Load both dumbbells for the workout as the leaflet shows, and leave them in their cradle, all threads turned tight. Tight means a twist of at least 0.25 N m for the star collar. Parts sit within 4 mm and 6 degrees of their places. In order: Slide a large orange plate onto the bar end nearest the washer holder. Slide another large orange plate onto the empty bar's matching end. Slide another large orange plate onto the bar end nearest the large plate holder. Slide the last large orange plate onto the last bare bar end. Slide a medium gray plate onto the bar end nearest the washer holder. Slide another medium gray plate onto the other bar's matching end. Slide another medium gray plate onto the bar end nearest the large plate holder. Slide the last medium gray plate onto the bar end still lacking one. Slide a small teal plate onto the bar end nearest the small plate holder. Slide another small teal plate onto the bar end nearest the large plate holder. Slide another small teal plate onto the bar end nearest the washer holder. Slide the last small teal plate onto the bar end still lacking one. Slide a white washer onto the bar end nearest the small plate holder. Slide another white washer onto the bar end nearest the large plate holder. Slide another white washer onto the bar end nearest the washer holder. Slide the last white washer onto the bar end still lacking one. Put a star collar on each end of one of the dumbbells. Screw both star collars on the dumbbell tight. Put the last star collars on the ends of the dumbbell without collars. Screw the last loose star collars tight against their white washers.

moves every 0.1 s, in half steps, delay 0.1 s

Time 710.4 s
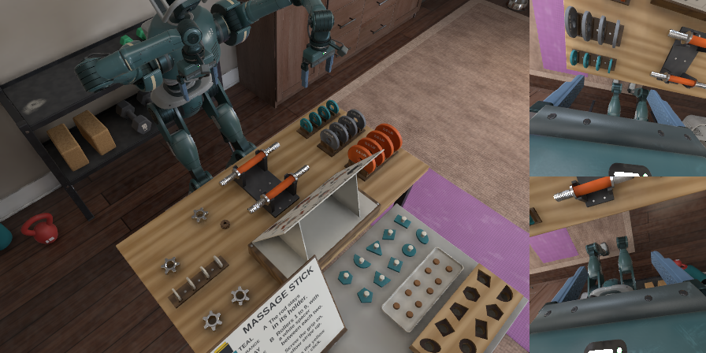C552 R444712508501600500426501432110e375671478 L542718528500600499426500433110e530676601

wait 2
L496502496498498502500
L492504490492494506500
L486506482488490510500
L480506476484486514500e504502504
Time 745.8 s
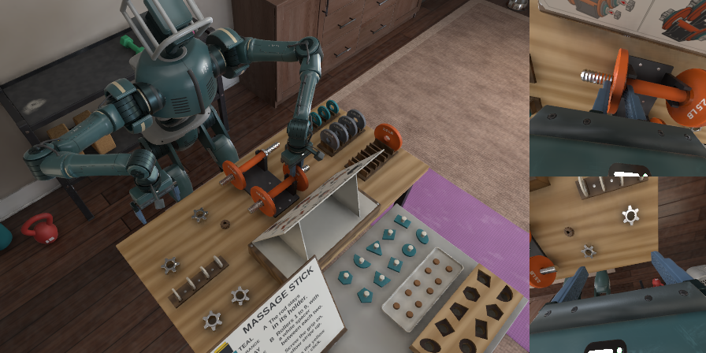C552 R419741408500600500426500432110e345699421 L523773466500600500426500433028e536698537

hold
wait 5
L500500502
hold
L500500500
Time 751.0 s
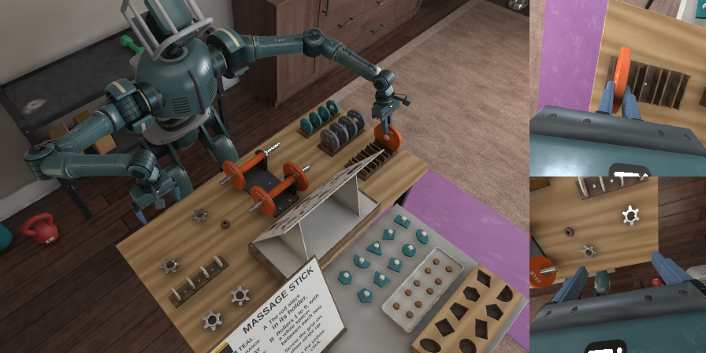C552 R419741408500600500426500432110e345699421 L616775518522595476426500433013e542712573

L476410514e490464548
L446418522500500500500e484460568
L420428524502500504500
L400442517506502508500
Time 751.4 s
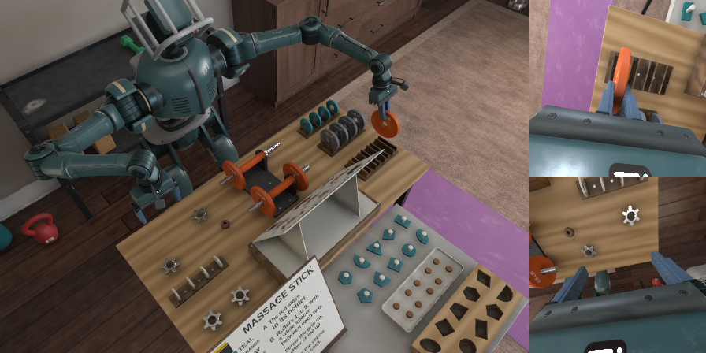C552 R419741408500600500426500432110e345699421 L608759521522595478426501432014e540704581

L392456507508502508500
L386470497510500510500
L386478493510500512500
L384480489510500512500
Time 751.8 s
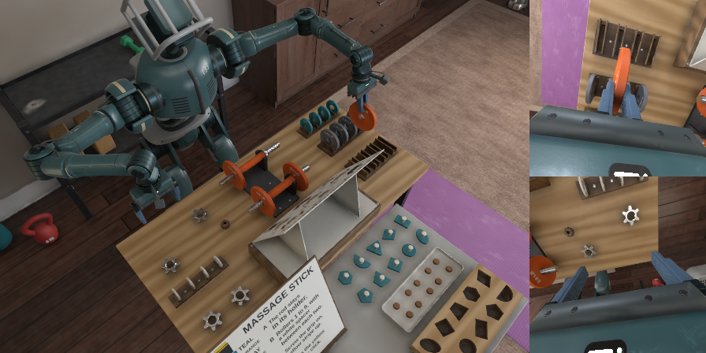C552 R419741408500600500426500432110e345699421 L582752523513598486426500432014e536703595

L384482489510500510500e494490510
L384482489512500510500e496486504
L382482489512502512500e500488496
L384484489512502512500e502488490
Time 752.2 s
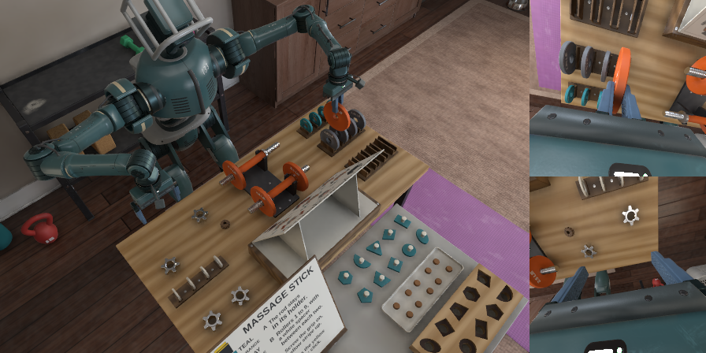C552 R419741408500600500426500432110e345699421 L558750521506600495426501433014e535701596

L384486489512500512500e504484482
L382494487514500514500e508484474
L386506483512500514500e510482464
L396530479512500512500e512482454
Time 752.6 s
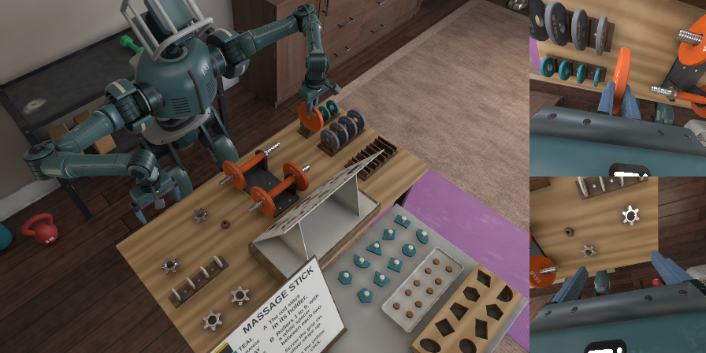C552 R419741408500600500426500432110e345699421 L533750518497600504426500432014e536698591

L408548476512500512500e514488442
L422568472512500512500e516496432
L440578472508500508500e516510434
L456576474506500506500e514514440
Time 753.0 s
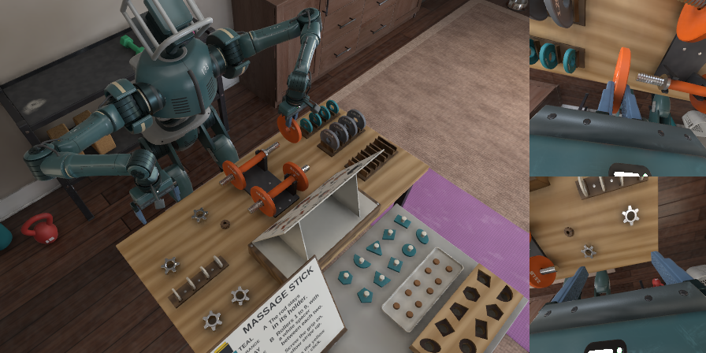C552 R419741408500600500426500432110e345699421 L518763513490599511426500432014e539697582

L472560480e508514450
L486532488e504508472
Le500500488
hold
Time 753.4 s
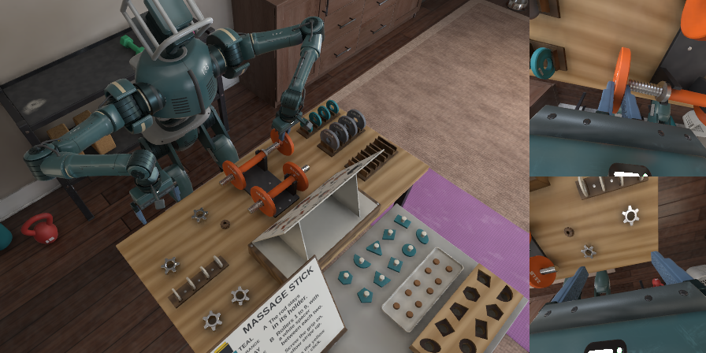C552 R419741408500600500426500432110e345699421 L513774509489599512426500432014e541700572

L498494500
hold
L494494496
L490492494
L488492492
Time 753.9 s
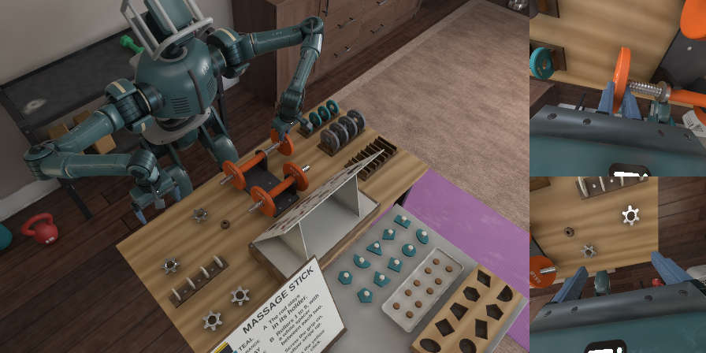C552 R419741408500600500426500432110e345699421 L512774509489599512426500432014e541699571

L490492492
L488494490
L486494486
L474492476
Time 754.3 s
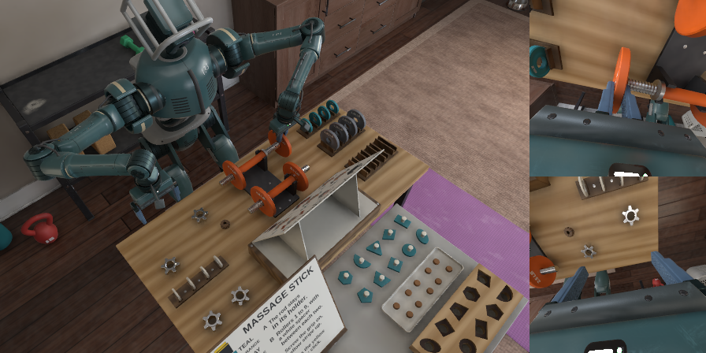C552 R419741408500600500426500432110e345699421 L510774507489599513426500432014e541699567

L462494466500500502500
L456494460
L454494460
L462496466
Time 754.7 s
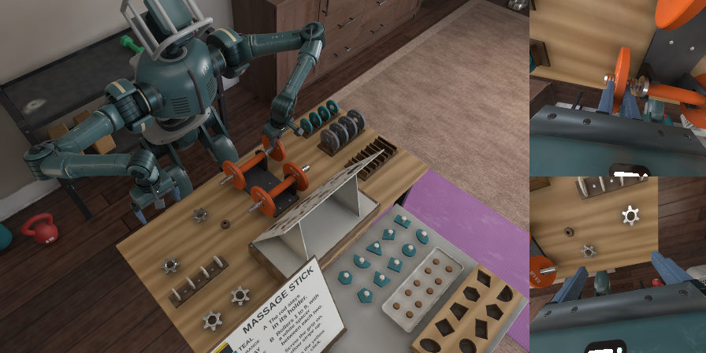C552 R419741408500600500426500432110e345699421 L503774501489598513426500432014e541698559

L472496474e492492462
L484496486e494492478
L494502496500500500514
hold
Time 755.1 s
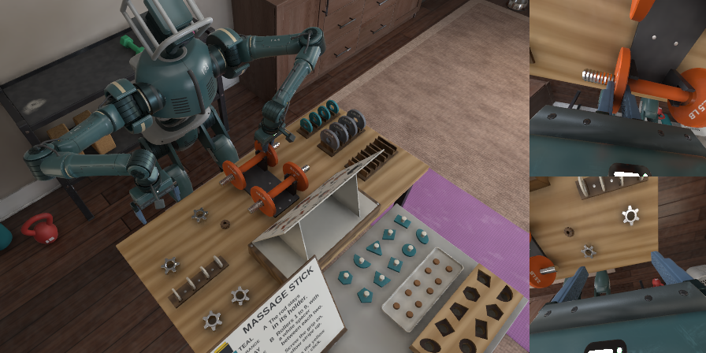C552 R419741408500600500426500432110e345699421 L497774496489598513426501433014e539697550

hold
L500500500
hold
hold
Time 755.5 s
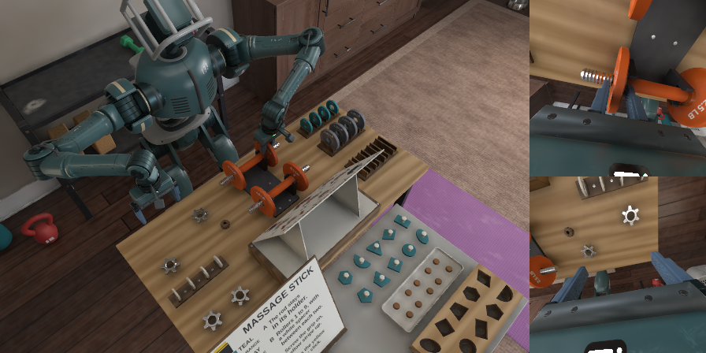C552 R419741408500600500426500432110e345699421 L497774495488598513426500432028e539697550

L506472498500502500540
L516444496498508500540
L540438502496524500540
L564452514492540502540
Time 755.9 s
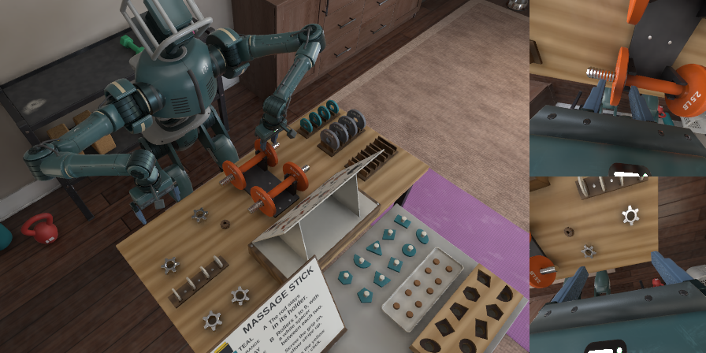C552 R419741408500600500426500432110e345699421 L501765495490599512421499439050e539694554

L580480524490554502540
L586504530490566502540e506516562
L586522532490570500540
L586530532488572500533
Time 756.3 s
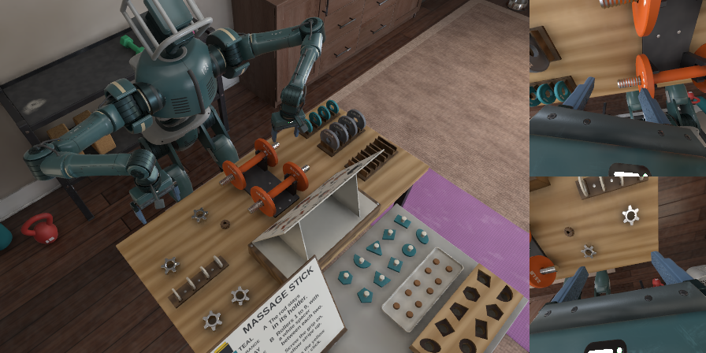C552 R419741408500600500426500432110e345699421 L519764501492599508402494480086e541698568

L584534532490572500500
L582532532490572498500
L582532532492572496500e496520546
L584532534492572496500e494516542
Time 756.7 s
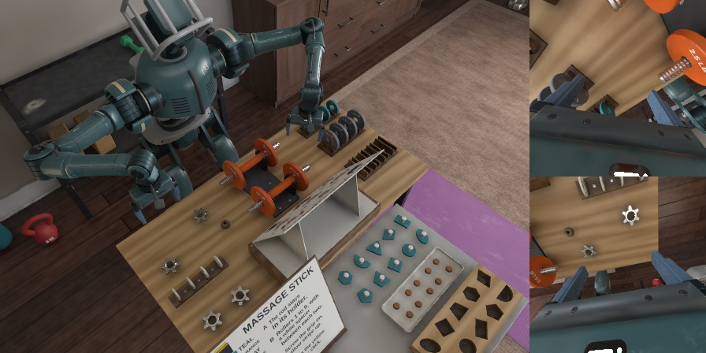C552 R419741408500600500426500432110e345699421 L537771508496600504406495533110e541704580

L588534536492570496500e494518536
L590536536494566496500e494520532
L580532532496546496500e496516520
L564526526498526496500e496510516
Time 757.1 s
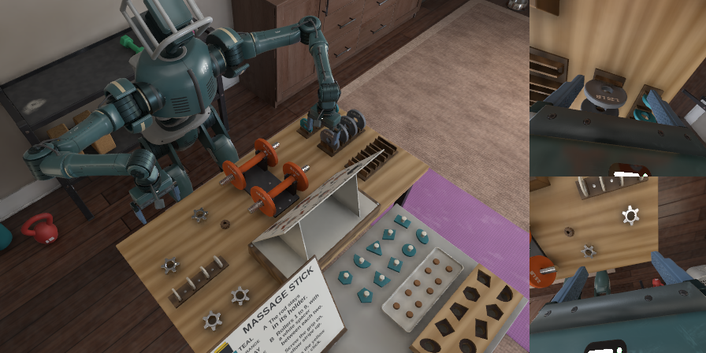C552 R419741408500600500426500432110e345699421 L555779515499600501429499571110e539708586

L538512516
hold
hold
hold
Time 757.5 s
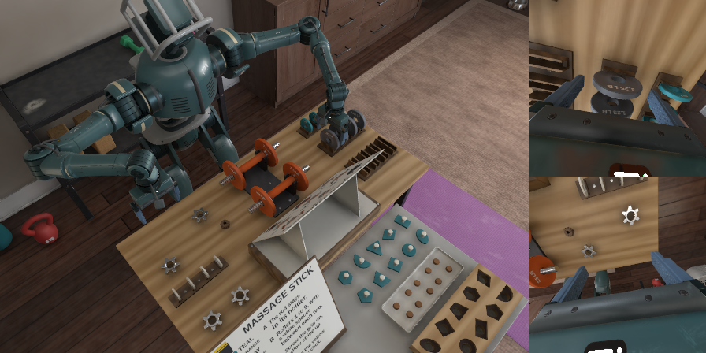C552 R419741408500600500426500432110e345699421 L560780517500600500433500574110e539708587

hold
hold
L496524498
L494546496
L494552498
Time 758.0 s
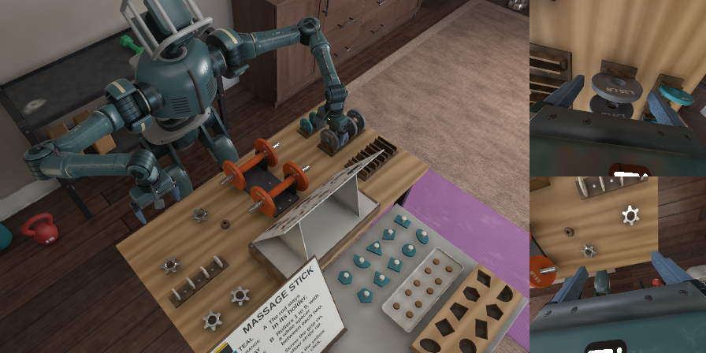C552 R419741408500600500426500432110e345699421 L559785517500600500433500574110e540710586

L494542498
L496526498
hold
hold
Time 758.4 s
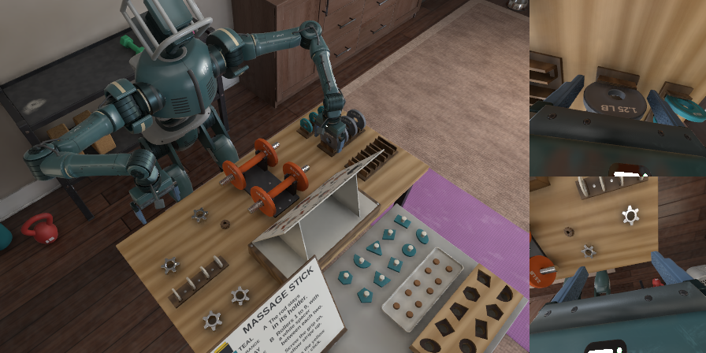C552 R419741408500600500426500432110e345699421 L559791517500600500433500574110e540712585

L500498500498500500460
L500498500498500500460
L500500500500500500460
L500500500500500500460
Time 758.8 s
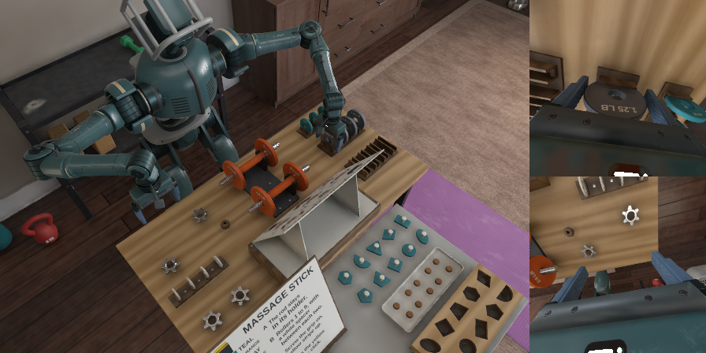C552 R419741408500600500426500432110e345699421 L559791516500600499433501574095e540712585

L500500500500500500490
L500500500500500500490
L500500500500500500490
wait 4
L500474500
L498442500
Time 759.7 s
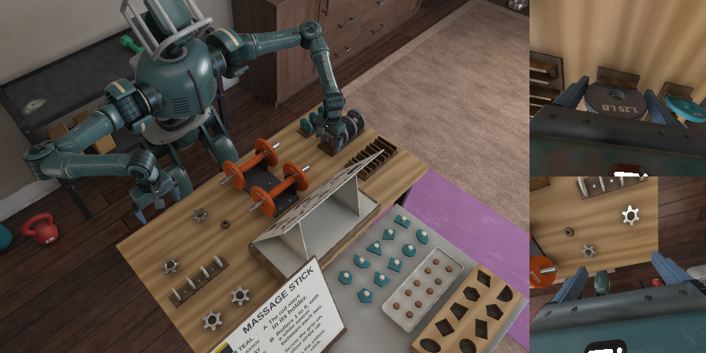C552 R419741408500600500426500432110e345699421 L559790517500600500433500574095e540711586

L496408494e496474508
L490390486e496466504
L474390468e500464488
L456398448498500498500e504464468
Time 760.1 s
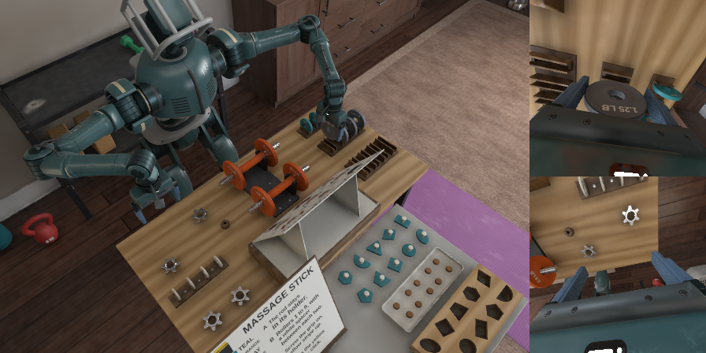C552 R419741408500600500426500432110e345699421 L557772515500600499432501574095e539707587

L438426426496502496500e508468448
L426450414496500494500e508468434
L416472406494500496500e506468420
L418482406494500496500
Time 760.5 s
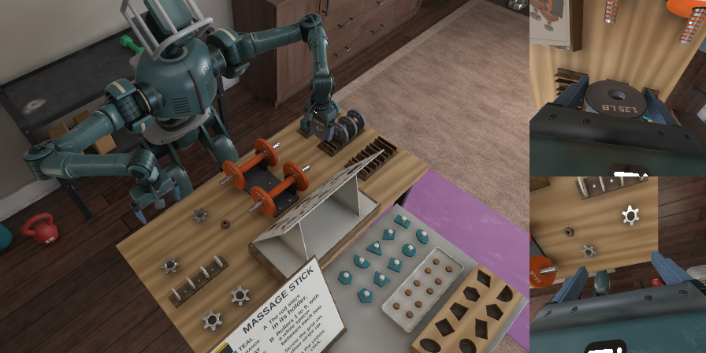C552 R419741408500600500426500432110e345699421 L541758496504600496433505574095e540698573

L416486406494500496500
L415486404494500496500
L415486404494500496500e481478396
L418488406494500494500e473478396
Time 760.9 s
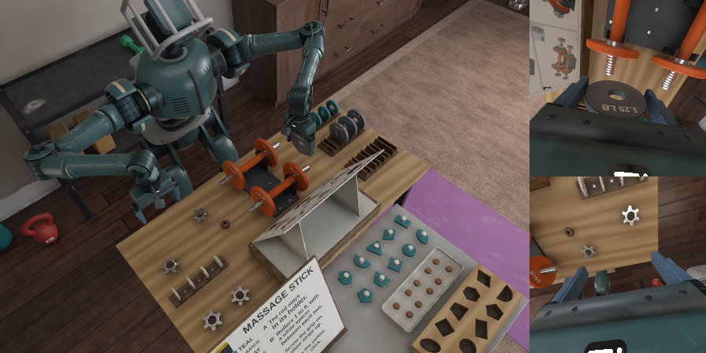C552 R419741408500600500426500432110e345699421 L523756476507600493433510574095e539694552

L415486404494500494500e465480396
L415486404494502496500e457484396
L417486404494502496500e447484400
L415486404494500494500
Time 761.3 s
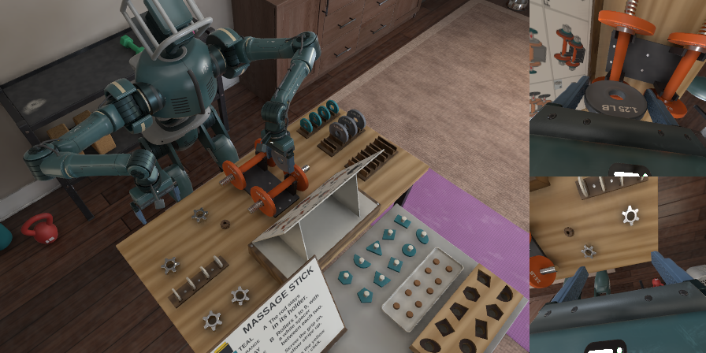C552 R419741408500600500426500432110e345699421 L507754458510599489434515574095e533691535

L416486406492500494500
L418490406492500494500
L424502410494500496500e422508416
L432520420494500496500e424514426
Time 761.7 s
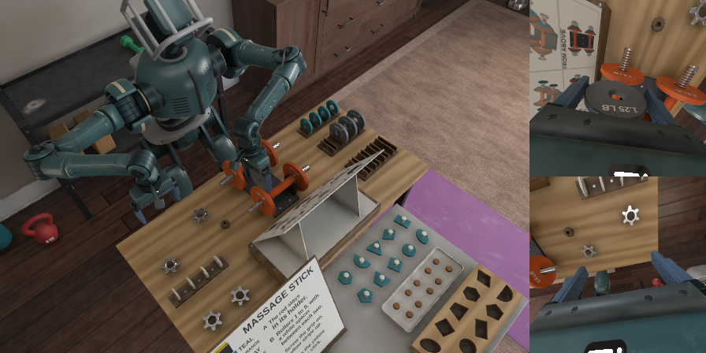C552 R419741408500600500426500432110e345699421 L489752437514598485434520573095e518691514

L448548436494500496500e440530442
L462576452494500496500e452544452
L478602470496500496500e470560466
L494610488e486560480
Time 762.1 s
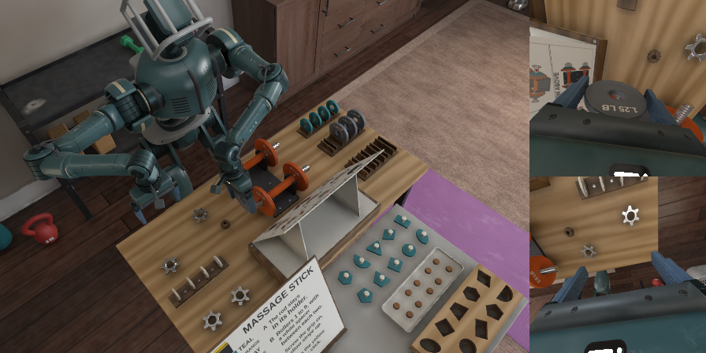C552 R419741408500600500426500432110e345699421 L477766424516597482435524572095e504697501

L502596498498500498500e496552490
L506570502e498536494
L506538502e500520498
Le500502500
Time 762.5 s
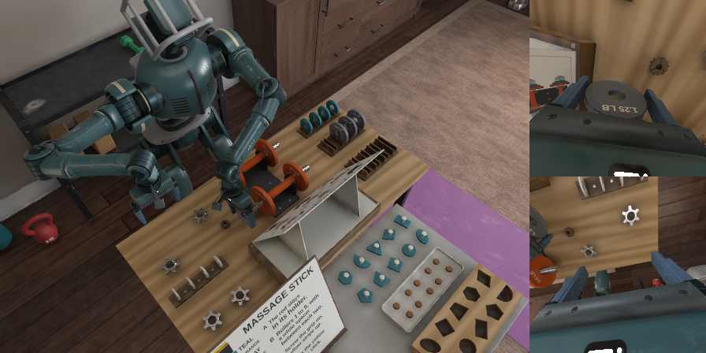C552 R419741408500600500426500432110e345699421 L477785424517597481435526572095e502708497

hold
hold
L504494508
L508492512
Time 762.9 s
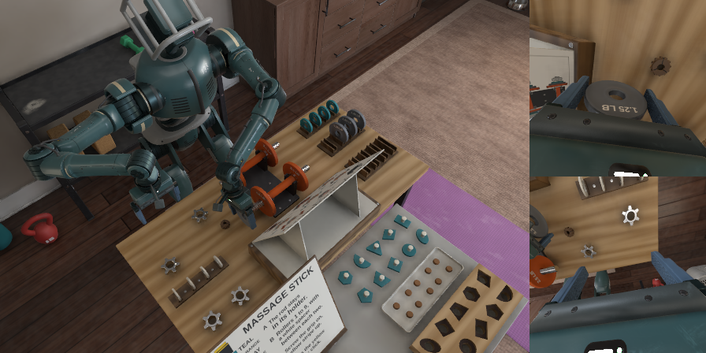C552 R419741408500600500426500432110e345699421 L477785424517597481435526572095e502709497

L510494512
L508496510
L510496510
L510496510
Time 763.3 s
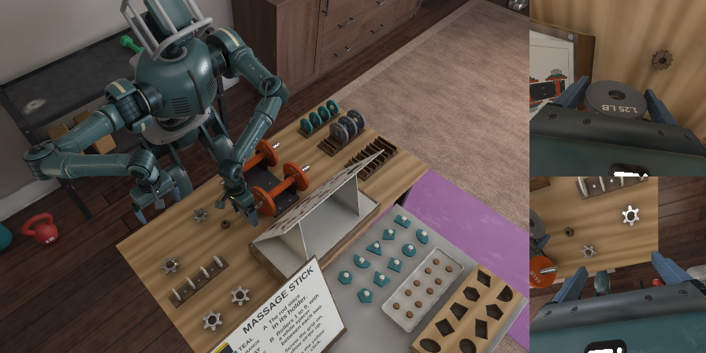C552 R419741408500600500426500432110e345699421 L480785426517597481435526572095e505708499

hold
hold
hold
hold
hold
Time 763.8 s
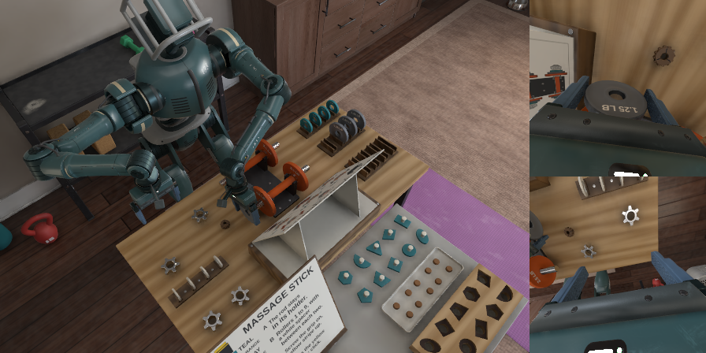C552 R419741408500600500426500432110e345699421 L480785427517597481435526572095e506708500

hold
L514496514
L528496528
L538496536
L536496534
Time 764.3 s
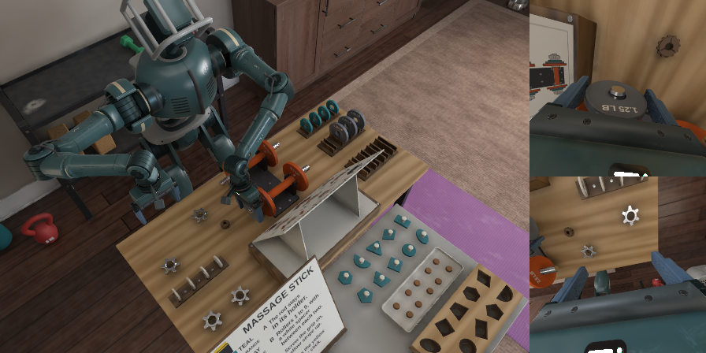C552 R419741408500600500426500432110e345699421 L484785431517597481435526572095e509707502

L530496528
L522496522
L512496512
L504500504500500500513e500490502
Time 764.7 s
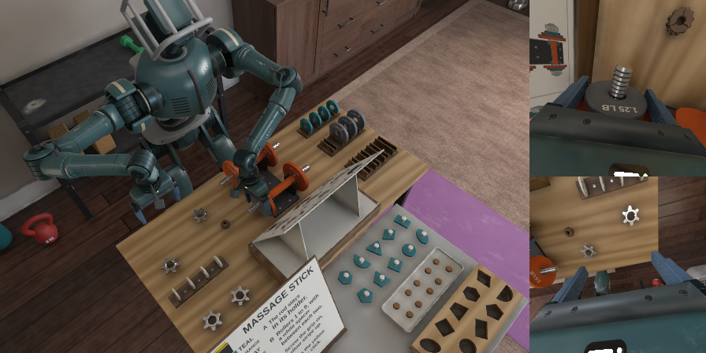C552 R419741408500600500426500432110e345699421 L490785436517597481435526572095e516706507

Le498490500
hold
hold
hold
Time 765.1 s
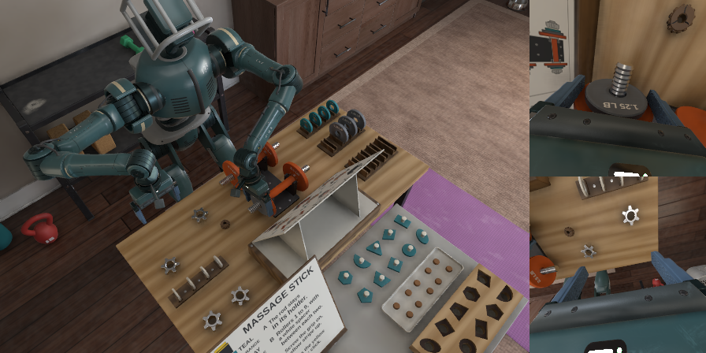C552 R419741408500600500426500432110e345699421 L491784436517597481435526572108e516704508

hold
hold
L492474502
L484446506
L484424514
